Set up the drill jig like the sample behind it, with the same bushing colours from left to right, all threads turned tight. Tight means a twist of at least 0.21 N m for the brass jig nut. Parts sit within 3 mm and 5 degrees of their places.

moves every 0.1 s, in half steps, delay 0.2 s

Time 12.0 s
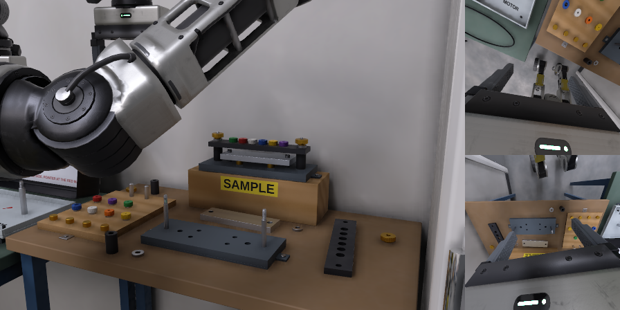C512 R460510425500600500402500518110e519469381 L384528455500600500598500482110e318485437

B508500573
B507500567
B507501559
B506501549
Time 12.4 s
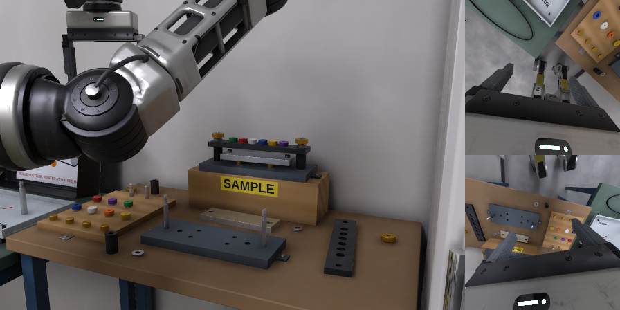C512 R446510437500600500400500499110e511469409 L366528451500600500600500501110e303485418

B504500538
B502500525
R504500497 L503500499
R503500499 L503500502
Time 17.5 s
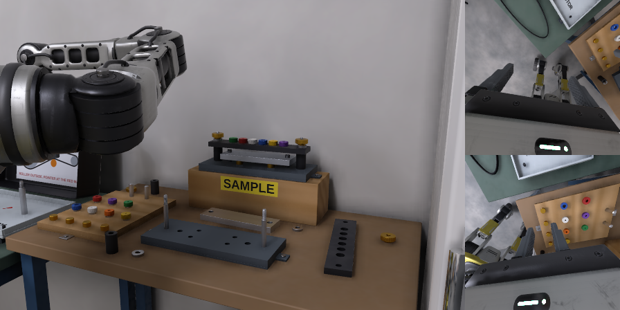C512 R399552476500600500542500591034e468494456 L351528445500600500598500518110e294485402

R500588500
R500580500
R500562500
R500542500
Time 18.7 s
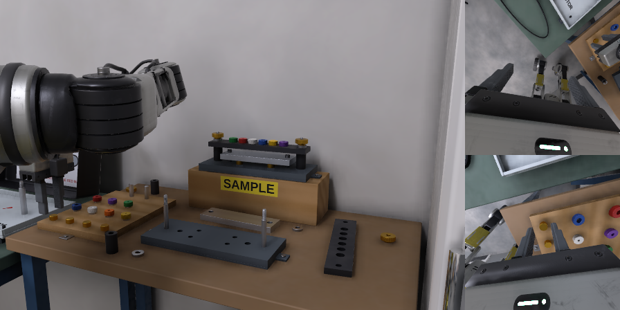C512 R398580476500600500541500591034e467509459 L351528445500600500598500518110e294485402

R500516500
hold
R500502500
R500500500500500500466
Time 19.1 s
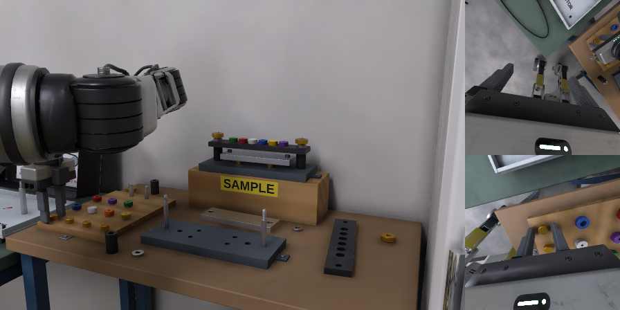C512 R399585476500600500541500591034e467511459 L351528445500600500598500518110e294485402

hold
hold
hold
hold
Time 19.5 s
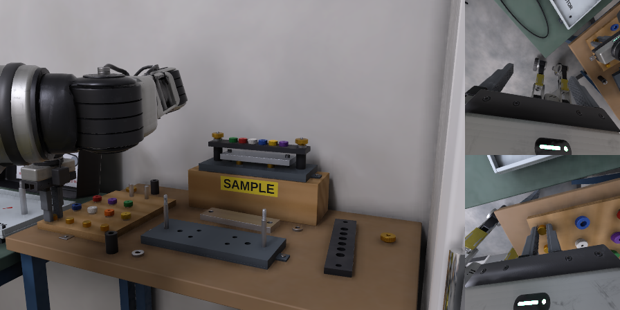C512 R399585476500600500542500591017e467512459 L351528445500600500598500518110e294485402

hold
R500476500
R503448499e506464497
R516416495e522450494
R535402490e541446488
R568420481
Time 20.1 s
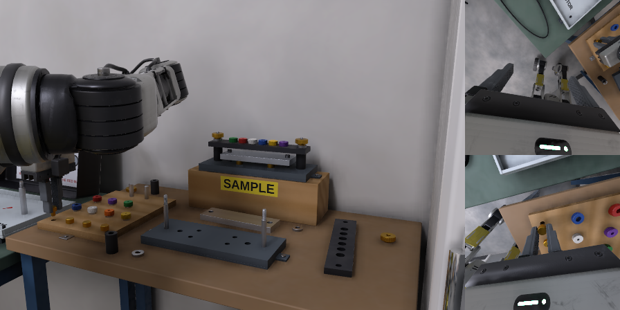C512 R400578476500600500541500591017e467508459 L351528445500600500598500518110e294486402

R596454471
R615478466
R621490464
R623496463
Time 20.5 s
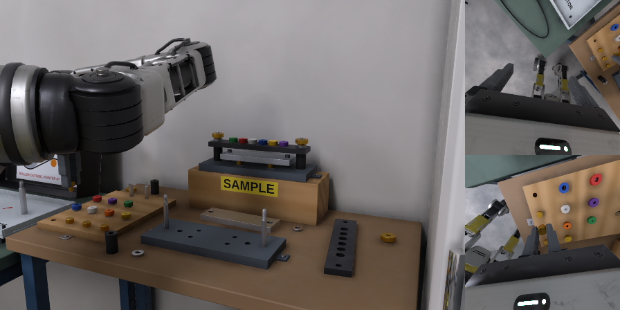C512 R415563471499600500541500591017e482499455 L351528445500600500598500518110e294486402

R623498463
R623498463
R622498462
R622496462
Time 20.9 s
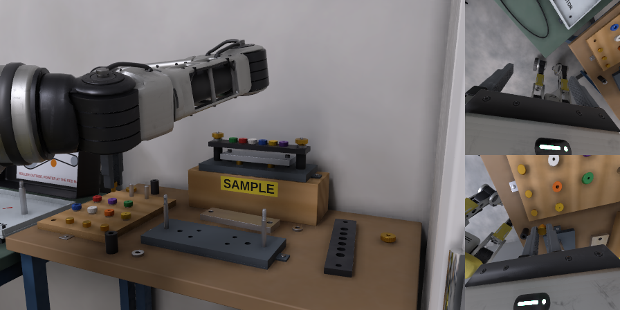C512 R441562463499600500541500591017e507501442 L351528445500600500598500518110e294485402

R621498464
R617516467
R606540470
R572568478
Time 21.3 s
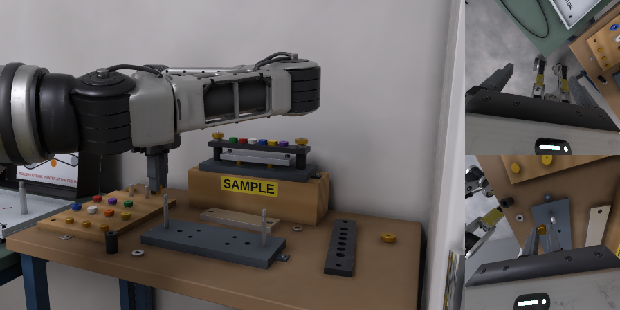C512 R467562455499600500541500591017e526508420 L351528445500600500598500518110e294485402

R536584488
R514572496
R505548498
R502522501500498500500
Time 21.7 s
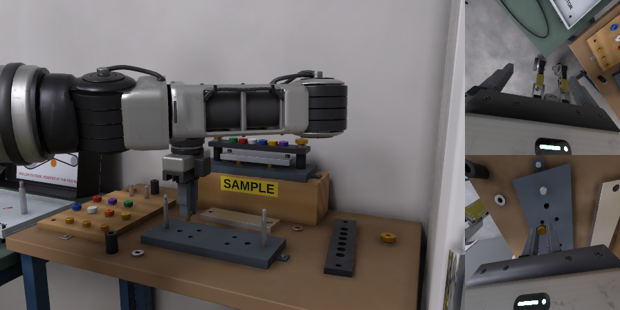C512 R480576451500600499541501591017e533514404 L351528445500600500598500518110e294485402

R500508500
R500500500500500500500
hold
hold
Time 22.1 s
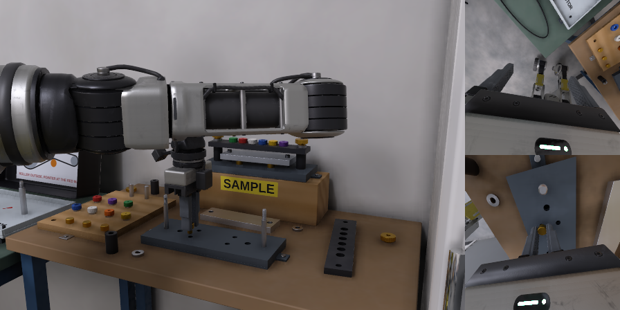C512 R480581451500600499541501591017e533515404 L351528445500600500598500518110e294485402

hold
R500500500
R502504497
R502506497
R501510498
R500512500
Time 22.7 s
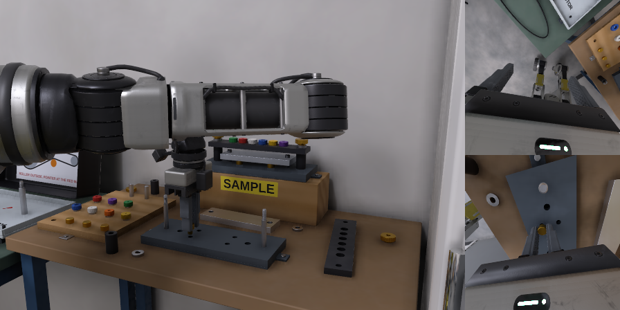C512 R480581451500600500541501591017e533515403 L351528445500600500598500518110e294485402

R500512500
R500512500
R500516500
R500516500
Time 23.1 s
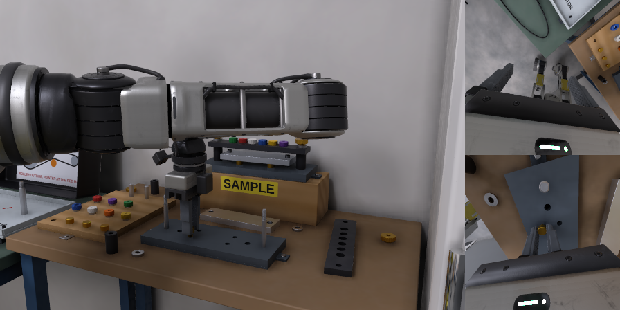C512 R480583450500600500541500591017e533515403 L351528445500600500598500518110e294485402

R500508500
hold
hold
R500502500500500500512
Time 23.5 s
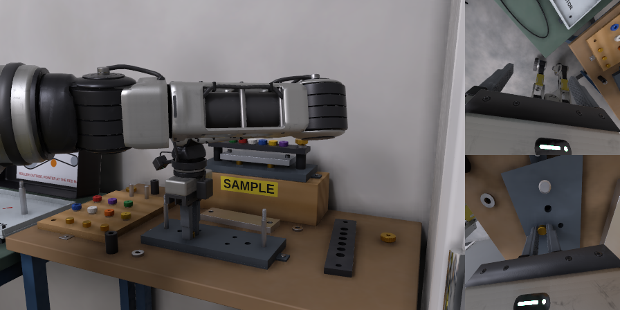C512 R480585450500600500541501591017e533515404 L351528445500600500598500518110e294485402

hold
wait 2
R500500500
R500482500
R500454500500500500505
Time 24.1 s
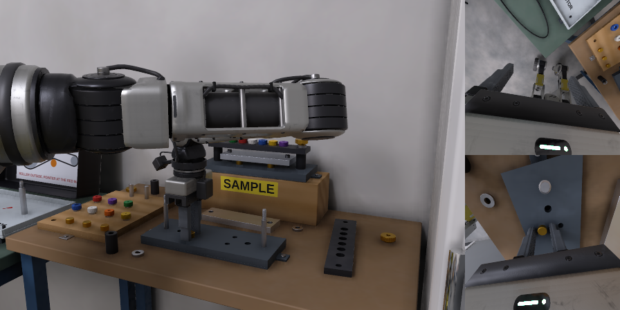C512 R480585450500600500541500591029e533515404 L351528445500600500598500518110e294485402

R492418502
R483390506
R453402515
R418438523e467458589
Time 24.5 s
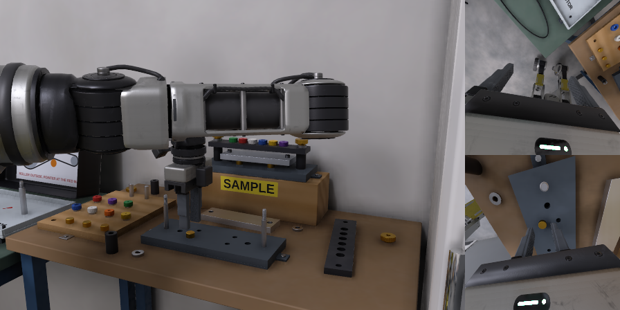C512 R480576451500600500541500591034e533515403 L351528445500600500598500518110e294485402

R391482531e448450615
R378514535e427456624
R373534535e412472621
R373538535e402482610
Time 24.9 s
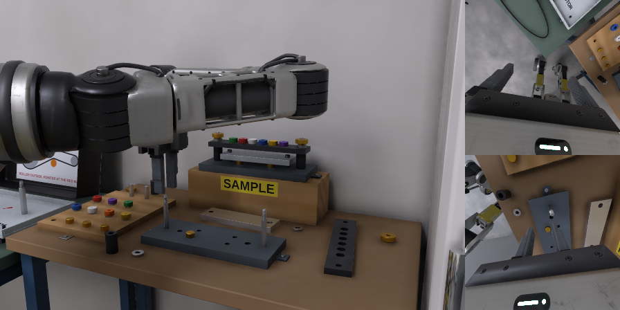C512 R465562455500600500541500591034e527507419 L351528445500600500598500518110e294485402

R373538535e393490598
R372538537
R378536535
R384536532
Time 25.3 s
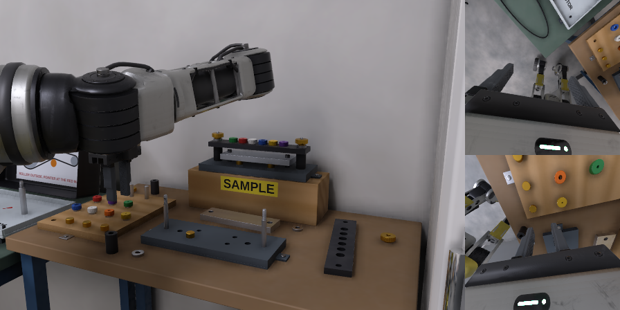C512 R441568462500600499541500591034e506502443 L351528445500600500598500518110e294485402

R409534525
R437530518
R469520510
R489510503
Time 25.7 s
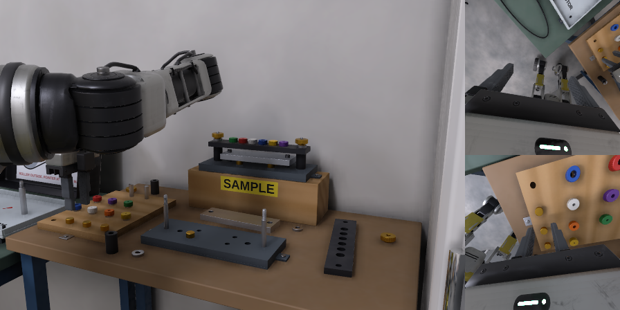C512 R415576469501600499541500591034e483505455 L351528445500600500598500518110e294485402

hold
R500500500
hold
R499508502
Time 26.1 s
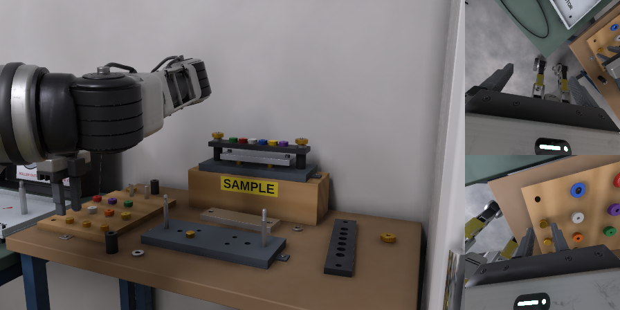C512 R411579470500600500541500591034e479507457 L351528445500600500598500518110e294485402

R498520503
R498526503
R499526502
R500520500
R500510500
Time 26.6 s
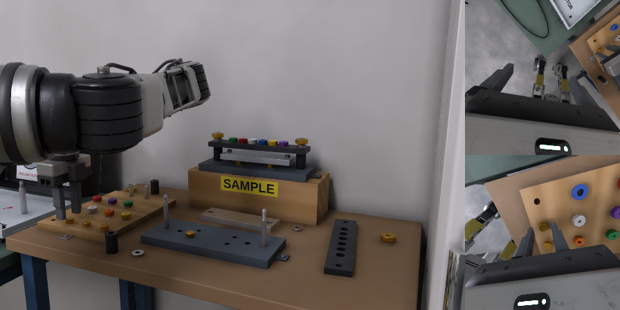C512 R410582471500600500541500591034e479509457 L351528445500600500598500518110e294485402

hold
R500500500500500500466
hold
hold
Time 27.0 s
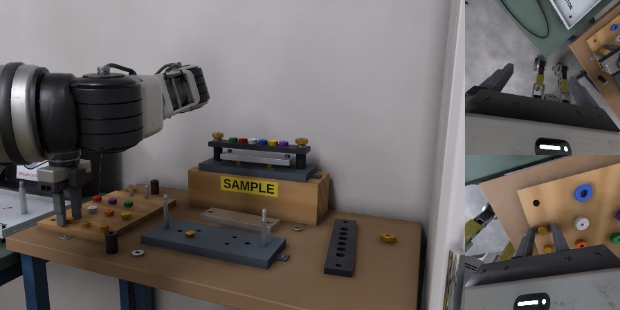C512 R410585471500600500541500591034e478510457 L351528445500600500598500518110e294485402

hold
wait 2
R502476501
R507446499
R528418495
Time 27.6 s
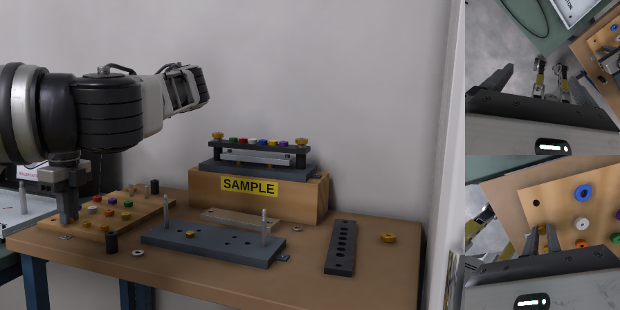C512 R410585471500600500541500591017e478510457 L351528445500600500598500518110e294485402

R553408491e557448475
R587428487
R614458481
R626478479
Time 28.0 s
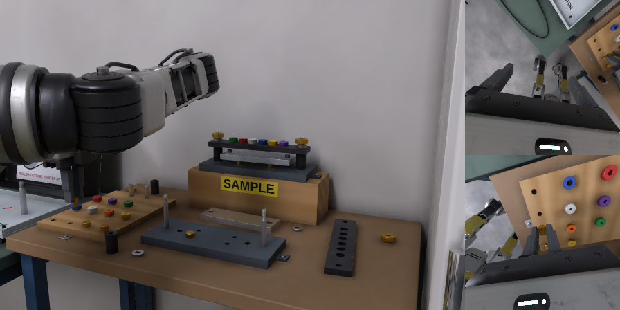C512 R416570470500600500541500591017e486503454 L351528445500600500598500518110e294485402

R628482480
R630484481
R631484479
R631482479
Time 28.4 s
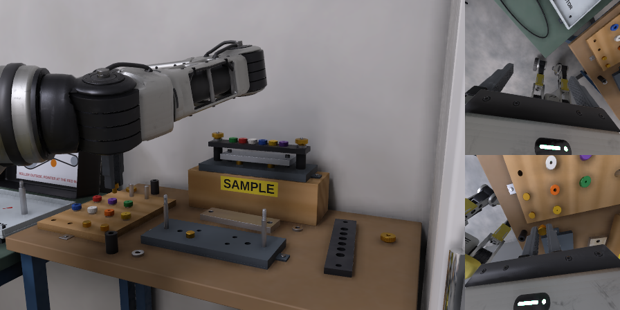C512 R441563466499600500541500591017e509502441 L351528445500600500598500518110e294486402

R628486480
R618514481
R603546484
R568578489
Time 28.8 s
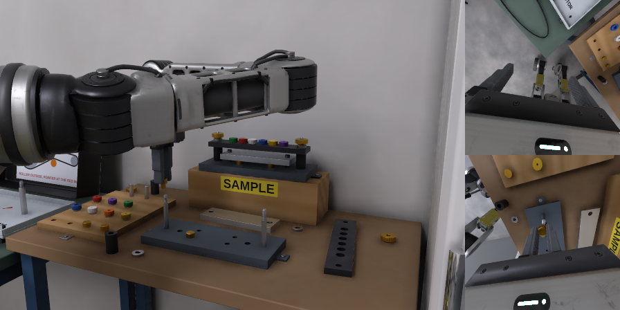C512 R465559462499600500541501591017e527508419 L351528445500600500598500518110e294486402

R534592496
R512578500
R503552499
R500524500
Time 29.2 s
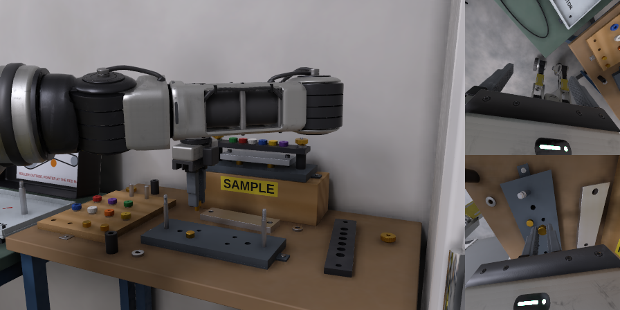C512 R483573459500600499541501591017e532514406 L351528445500600500598500518110e294486402

R500508500
hold
hold
hold
